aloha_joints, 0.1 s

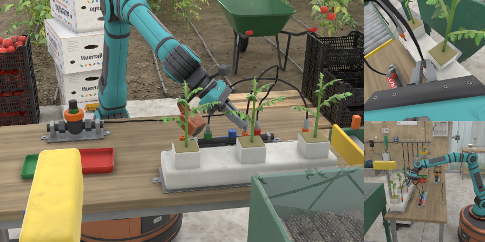R joints -29 17 83 45 52 112, 774 532 135, 18 74 -65, 97 -24 0, 11. Camera 1975 479 705, -90 -8 -43, -9 100 -1
[-0.501, 0.294, 1.453, 0.793, 0.902, 1.960, 0.10]

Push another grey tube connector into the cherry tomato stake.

[-0.504, 0.299, 1.460, 0.781, 0.897, 1.963, 0.00]
